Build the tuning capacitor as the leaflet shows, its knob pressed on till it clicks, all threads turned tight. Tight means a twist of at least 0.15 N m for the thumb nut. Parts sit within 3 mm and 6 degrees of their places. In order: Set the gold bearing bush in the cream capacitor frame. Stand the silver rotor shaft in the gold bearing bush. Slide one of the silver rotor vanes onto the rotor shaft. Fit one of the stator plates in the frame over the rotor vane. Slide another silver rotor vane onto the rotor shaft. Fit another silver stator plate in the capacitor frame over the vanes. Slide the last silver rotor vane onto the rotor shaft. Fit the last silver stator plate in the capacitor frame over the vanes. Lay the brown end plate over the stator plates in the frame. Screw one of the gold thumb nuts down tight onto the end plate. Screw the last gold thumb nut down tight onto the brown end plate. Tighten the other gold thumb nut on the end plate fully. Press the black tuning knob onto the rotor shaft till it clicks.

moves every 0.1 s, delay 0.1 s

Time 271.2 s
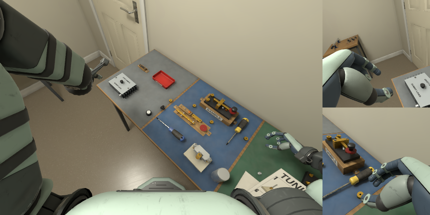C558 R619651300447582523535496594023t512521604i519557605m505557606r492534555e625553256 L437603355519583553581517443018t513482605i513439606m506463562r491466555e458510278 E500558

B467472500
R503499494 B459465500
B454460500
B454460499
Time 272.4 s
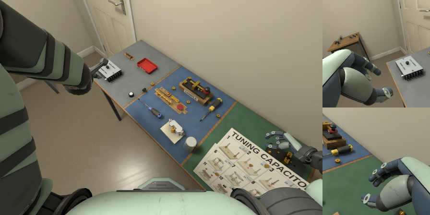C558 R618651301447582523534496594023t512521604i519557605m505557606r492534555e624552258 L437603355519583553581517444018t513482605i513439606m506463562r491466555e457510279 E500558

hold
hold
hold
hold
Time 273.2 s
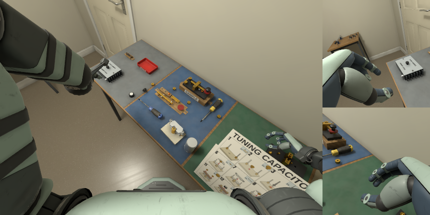C558 R619651300447582522534496594023t512521604i519557605m505557606r492534555e624553258 L437603355519583553581517443018t513482605i513439606m506463562r491466555e457510279 E500558

R507501488499481495500t500492500i500509500m500508500
R506501489499481495500t501490500i500510500m500510500
R505501490499480495500t501490500i500510500m500510500
R505501489499480495500
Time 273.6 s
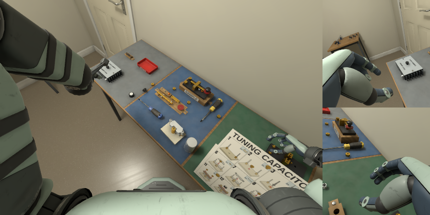C558 R621652296449586507507496600041t512513605i519567605m505567606r492534555e624555259 L437603355519583553581518443018t513482605i513439606m506463562r491466555e457510279 E500558

R505501488500481495500t500496500
R506501489500481495500
R506501489501480495500
R506501489501480495500
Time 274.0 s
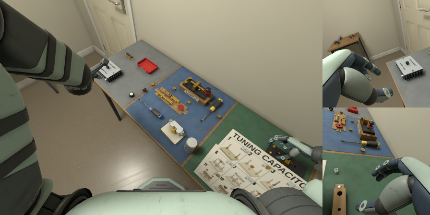C558 R625653291455589493479497598052t513507605i520571605m505571606r492534555e625557259 L437603355519583553581518443018t513482605i513439606m506463562r491466555e457510279 E500558

R505501488501481495500
R505501488501481495500
R504501489502481496500
R505502488502481496500
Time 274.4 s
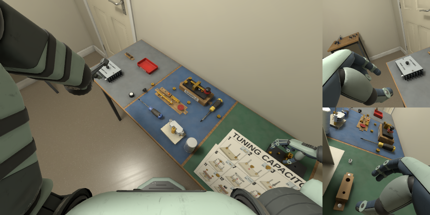C558 R627654286465592483452498588052t513507605i520572605m505572606r492534555e625560260 L437603355519583553581518443018t513482605i513439606m506463562r491466555e457510279 E500558

R505502488503481496500
R505501488503481496500
R505501488503481496500
R505501488503481496500
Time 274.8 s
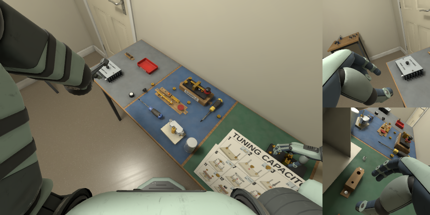C558 R630655282475594479430498572052t513507605i520572605m505572606r492534555e624562261 L437603355519583553581518443018t513482605i513439606m506463562r491466555e457510279 E500558

R504501488503480496500
R504501487504480497500
R505501488504481497500
R506501487504481497500e499502503
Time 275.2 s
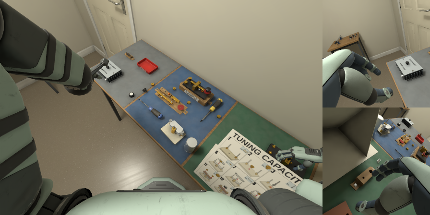C558 R633656277486597478413498549052t513507605i520572605m505572606r492534555e624564264 L437603355519583553581518443018t513482605i513439606m506463562r491466555e457510279 E500558

R505501488504481498500e499500504
R504502487504481498500e498502505
R505502487505481498500
R505502487505480499500
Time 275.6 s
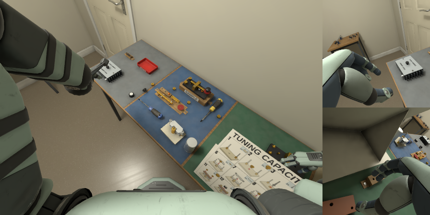C558 R636658272494598481403499524052t513507605i519572605m505572606r492534555e623565266 L437603355519583553581518443018t513482605i513439606m506463562r491466555e457510279 E500558

R505503488505480499500e497503504
R505505488504481499500
R505506489505481499500
R504507490505480500500
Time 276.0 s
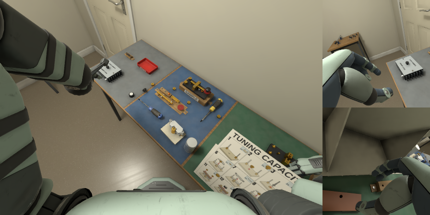C558 R639660268500599488400499496052t513507605i519572605m505572606r492534555e622567269 L437603355519583553581518443018t513482605i513439606m506463562r491466555e457510279 E500558

R503508491505481500500e496506509
R503510492504481501500e497507507
R502511494504481501500
R501512495504481501500
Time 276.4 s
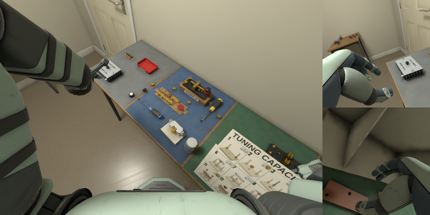C558 R641664265501600495405499468052t513507605i519572605m505572606r492534555e620570272 L437603355519583553581518443018t513482605i513439606m506463562r491466555e457510279 E500558

R500514497504484501500
R499516498503489501500
R499510498502494500500
R499503499
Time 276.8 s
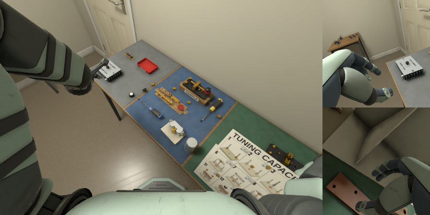C558 R641670264500600500414500450052t513507605i519572605m505572606r492534555e619576275 L437603355519583553581518443018t513482605i513439606m506463562r491466555e457510279 E500558

hold
hold
hold
hold
R499508500
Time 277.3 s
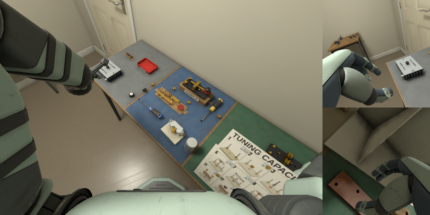C558 R641670264500600500414500449052t513507605i519572605m505572606r492534555e618576275 L437603355519583553581518443018t513482605i513439606m506463562r491466555e457510279 E500558

R499517501
R499523501
R499522501
R499519500
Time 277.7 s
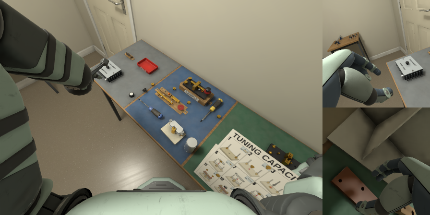C558 R641676265500600500414500449052t513507605i519572605m505572606r492534555e619581273 L437603355519583553581518443018t513482605i513439606m506463562r491466555e457510279 E500558

R499514500500501500500
R499508500
hold
hold
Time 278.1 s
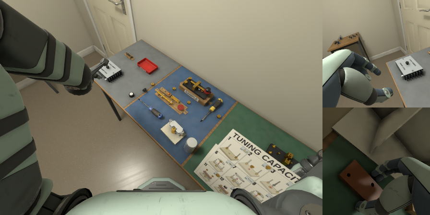C558 R641683265500600500414500450052t513507605i519572605m506572605r492534555e620586269 L437603355519583553581518443018t513482605i513439606m506463562r491466555e457510279 E500558

hold
Rt500502500i500498500m500498500
Rt500505500i500495500m500495500
Rt500505500
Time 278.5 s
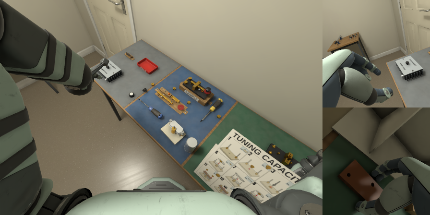C558 R641683265500600499414499450050t513508605i519571605m506571605r492534555e620586269 L437603355519583553581518443018t513482605i513439606m506463562r491466555e457510279 E500558

Rt500505500i500495500
Rt500504500i500495500m500495500
R499500500t500504500i500495500m500495500
Rt500504500i500495500
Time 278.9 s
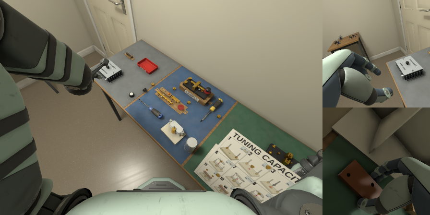C558 R641683265500600500414499450042t513513605i519564605m506570605r492534555e620586269 L437603355519583553581518443018t513482605i513439606m506463562r491466555e457510279 E500558

Rt500499500i501500500m499495500
Ri500501500m499495500
Rm500495500
Rm500495500
hold
Rm500494500
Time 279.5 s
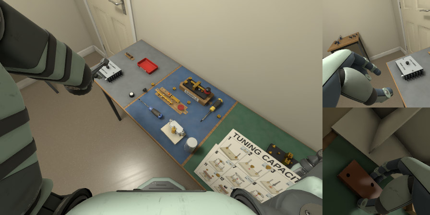C558 R641683265499600500414499450041t513512605i520564605m506567606r492534555e620586269 L437603355519583553581518443018t513482605i513439606m506463562r491466555e457510279 E500558

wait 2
Rm499494500
Rm499494500
hold
Rm500493499
hold
Rm500493499
hold
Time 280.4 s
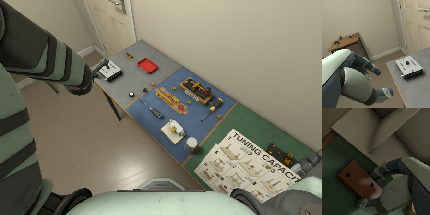C558 R641683265499600500414499450040t513512605i520564605m505564606r492534555e620586269 L437603355519583553581518443018t513482605i513439606m506463562r491466555e457510279 E500558

hold
Rt500505499i500498499m500498499
Rt500511498i500495499m500495498r500500498
Rt501515498i500493499m500493498
Rm499491498r500500497
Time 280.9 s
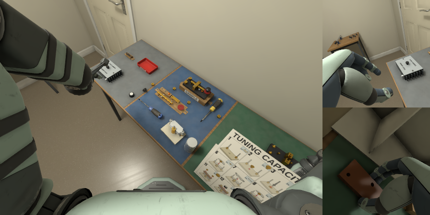C558 R641683265500600500414499450036t513514604i520563605m506563605r492534554e620586269 L437603355519583553581518443018t513482605i513439606m506463562r491466555e457510279 E500558

Rt501513498i499493499m499490498
Rt501513498i499492499r500500498
Rr500500498
Rr500500498
R499499499
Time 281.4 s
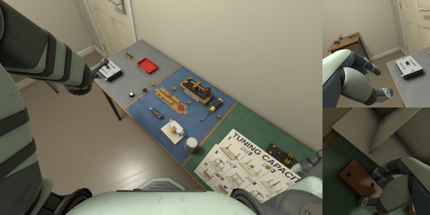C558 R641683265500600500414500450035t513514604i520562605m505562605r492534551e620586269 L437603355519583553581518443018t513482605i513439606m506463562r491466555e457510279 E500558

R499493499r500501498
R499487499
R499479500
R498476499t500515497i500494499m500493498r500501498
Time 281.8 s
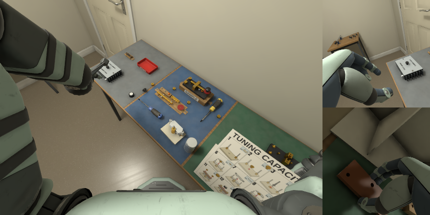C558 R641679265500600500414500450035t513514605i520562605m505561605r492535549e619582271 L437603355519583553581518443018t513482605i513439606m506463562r491466555e457510279 E500558

R498482499
hold
hold
hold
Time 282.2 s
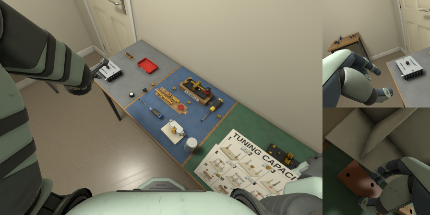C558 R641674265500600500413500450035t513514604i520562605m505562605r492535547e619579273 L437603355519583553581518443018t513482605i513439606m506463562r491466555e457510279 E500558

hold
hold
hold
R497498499
hold
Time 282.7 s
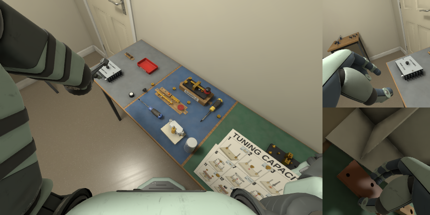C558 R641674265500600500413500450035t513514604i520562605m505562605r492535547e619579273 L437603355519583553581518443018t513482605i513439606m506463562r491466555e457510279 E500558

hold
hold
R489489508495500498500
R478479518490500496500
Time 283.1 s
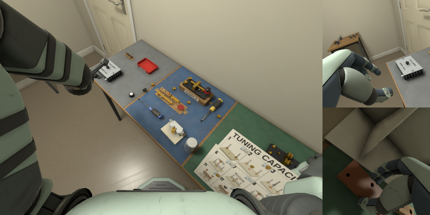C558 R641674265500600500414500450035t513514604i520562605m505562605r492535547e619579273 L437603355519583553581518443018t513482605i513439606m506463562r491466555e457510279 E500558

R469470529487499495500
R464466531485499494500
R462465533486499495500
R462468533487499495500
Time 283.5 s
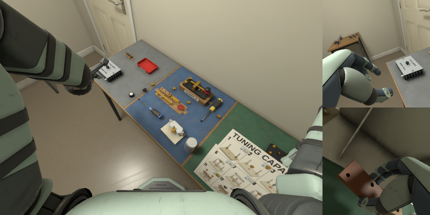C558 R628662276508598480414497449035t513514604i520562605m505562605r492535547e602567294 L437603355519583553581517443018t513482605i513439606m506463562r491466555e457510279 E500558

R462471534488499496500
R461474534490499497500
R460477536492499497500
R458481538493499498500
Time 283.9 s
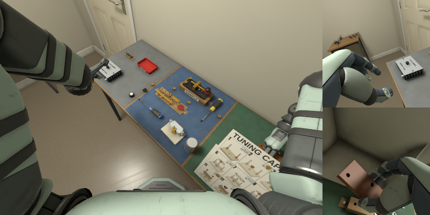C558 R613650291514593465415493449035t512514604i520562605m505562605r492535547e590559301 L437603355519583553581518443018t513482605i513439606m506463562r491466555e457510279 E500558

R457487539495499498500
R457492539496499499500
R456498538498498499500
R456504537499498500500
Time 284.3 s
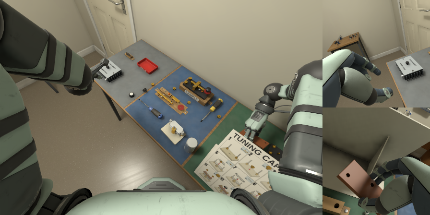C558 R596646307517590459415492447035t512514604i520562605m505562605r492535547e588558302 L437603355519583553581518443018t513482605i513439606m506463562r491466555e458510278 E500558

R454508535501498501500t502515498i499493499r500501500
R453510531502499501500
R449510527504498502500
R447510522505498502500
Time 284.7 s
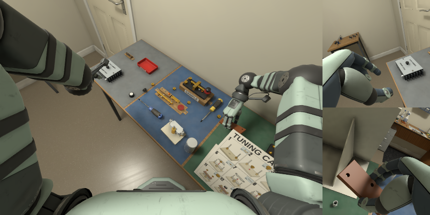C558 R577649321517590460417492445035t513514605i520562605m505562605r492536547e582565305 L437603354519583553581518443018t513482605i513439606m506463562r491466555e457510278 E500558

R445507516507498503500
R443503510508498504500
R442498503510498505500
R442495498511498506500
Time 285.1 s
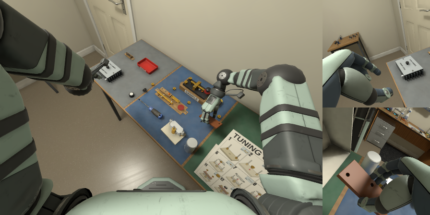C558 R555652328514594469419493442035t513514605i520562605m505562605r492536547e569563309 L437603354519583553581518443018t513482605i513439606m506463562r491466555e458510278 E500558

R442494494512497507500
R443496491513497507500e462475498
R447501490514497508500
R454507489513497508500t500515497m500493498
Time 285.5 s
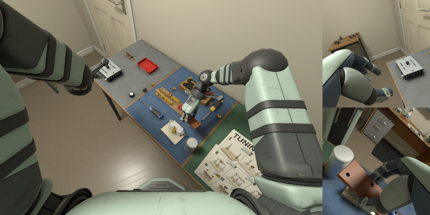C558 R531651327506599487422497438035t513514605i520562605m505562605r492536547e553552308 L438603354519583553581518443018t513482605i513439606m506463562r491466555e458510278 E500558

R471516492510498506500
R488522496506499503500
R499516498
R501506499
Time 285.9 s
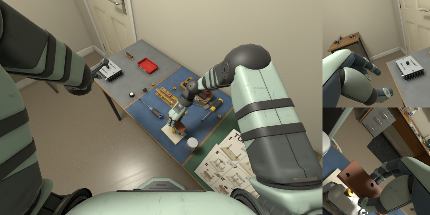C558 R520658325500600499424499435035t513514605i520562605m505562605r492536547e547555308 L438603355519583553581517443018t513482605i513439606m506463562r491466555e458510278 E500558

R501500499
hold
hold
hold
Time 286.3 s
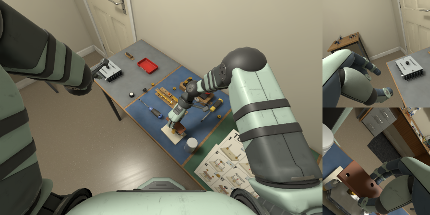C558 R520659325500600499424499435035t513514605i520562605m505562605r492536547e547555308 L437603354519583553581517443018t513482605i513439606m506463562r491466555e458510278 E500558

R501499499
R502499499
hold
hold
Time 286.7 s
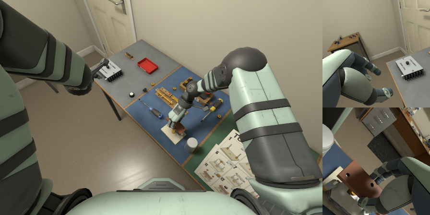C558 R521659325500600499424499435035t513514605i520562605m505562605r492536547e547555308 L438603354519583553581517443018t513482605i513439606m506463562r491466555e458510278 E500558

hold
R501503499499500501500
R501505500498499501500
R501506500
R501504499
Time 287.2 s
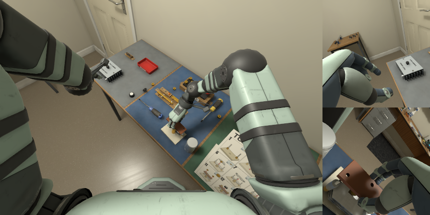C558 R521660325499600497424497435035t513514605i520562605m505562605r492536547e549558309 L438603354519583553581517443018t513482605i513439606m506463562r491466555e458510278 E500558

R500504499
R500504499
R500505499
R501505498
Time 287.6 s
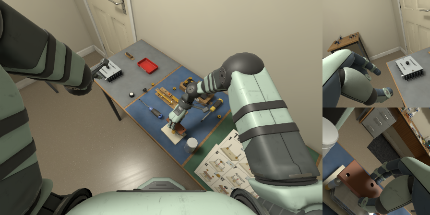C558 R521662325499600497424497435035t513514605i520562605m505562605r492536547e549560309 L438603354519583553581517443018t513482605i513439606m506463562r491466555e458510278 E500558

hold
R500500499
hold
hold
R499500499
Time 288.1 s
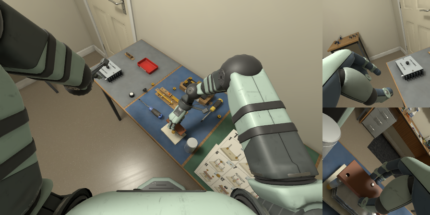C558 R521663325499600497424497435035t513514605i520562605m505562605r492536547e549560309 L438603354519583553581517443018t513482605i513439606m506463562r491466555e458510278 E500558

R498502500
R498502499
R499502498
R500501499
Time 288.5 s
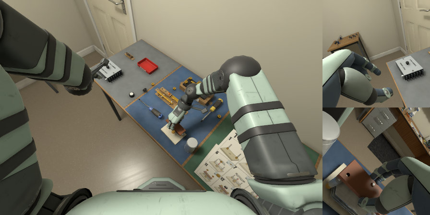C558 R520664325499600498424497435035t513514605i520562605m505562605r492536547e548561309 L437603354519583553581517443018t513482605i513439606m506463562r491466555e458510278 E500558

R501502499
hold
R500503498
R500503499
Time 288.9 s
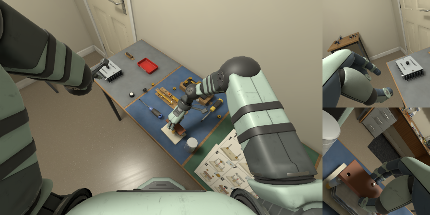C558 R520664326499600498424498435035t513514604i520562605m505562605r492536547e548561310 L438603355519583553581517443018t513482605i513439606m506463562r491466555e458510279 E500558

R501503499
R501503499
R501503499
hold
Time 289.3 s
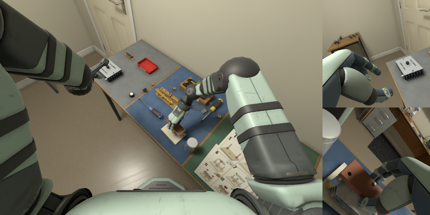C558 R520665326499600498424498435035t513514604i520562605m505562605r492536547e548562310 L438603355519583553581517443018t513482605i513439606m506463562r491466555e458510279 E500558

hold
R501500499498500502500
R502498499497500504500
R502497499496500505500
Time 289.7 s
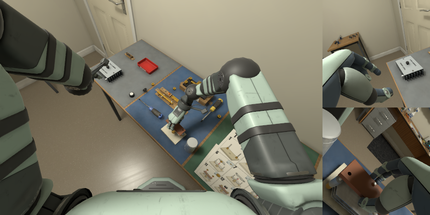C558 R520665325496600496425494435035t513514604i520562605m505562605r492536547e551563310 L438603355519583553581517443018t513482605i513439606m506463562r491466555e458510279 E500558

R502496499497500505500
hold
hold
hold
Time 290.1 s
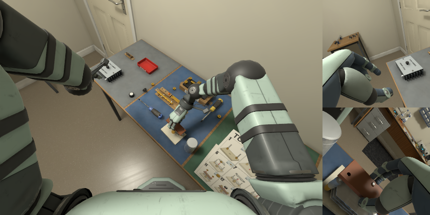C558 R521664325492599493425489435035t513514604i520562605m505562605r492536547e553565310 L437603354519583553581518443018t513482605i513439606m506463562r491466555e458510278 E500558

hold
R500500499499500501500
R499502499499501501500
R499502498
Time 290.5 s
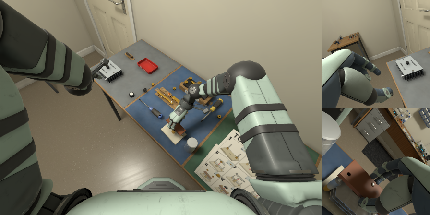C558 R521664325491599492425488435035t513514604i520562605m505562605r492536547e554566310 L438603354519583553581517443018t513482605i513439606m506463562r491466555e458510278 E500558

R498502498
R500501498
R501502499
R500502498
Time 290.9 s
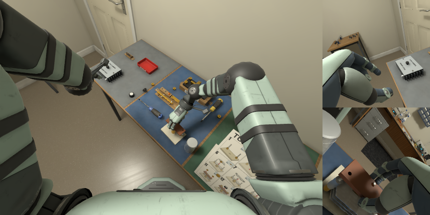C558 R520665325491599492424488436035t513514604i520562605m505562605r492536547e554566311 L437603354519583553581518443018t513482605i513439606m506463562r491466555e458510278 E500558

R499502498
R499501498
R501501499
R500501499t499515498i499492498m500494499
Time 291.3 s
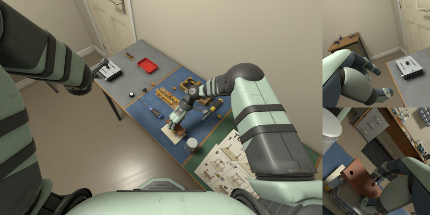C558 R520666325491599492424488436035t513514604i520562605m505562605r492536547e554567310 L437603354519583553581517443018t513482605i513439606m506463562r491466555e458510278 E500558

R500501498
R499501498
hold
hold
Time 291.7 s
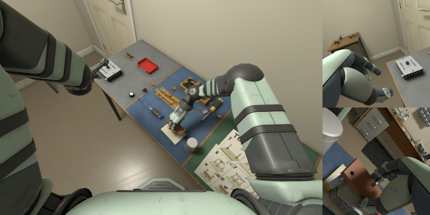C558 R520666325491599492424488436035t512513605i519561605m505561606r492536547e554568310 L437603354519583553581518443018t513482605i513439606m506463562r491466555e458510278 E500558

R500499498502499501500
R501497498504499503500
R501496498505499504500
R501496498505499504500
R501496497505499504500
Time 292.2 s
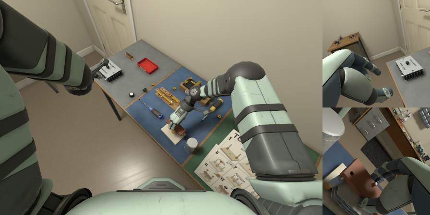C558 R521665325487599497425489435036t512513605i519561605m506561606r492536547e554565310 L437603354519583553581517443018t513482605i513439606m506463562r491466555e458510278 E500558

R501496497504499504500
R501496498
R500498499501499501500
hold
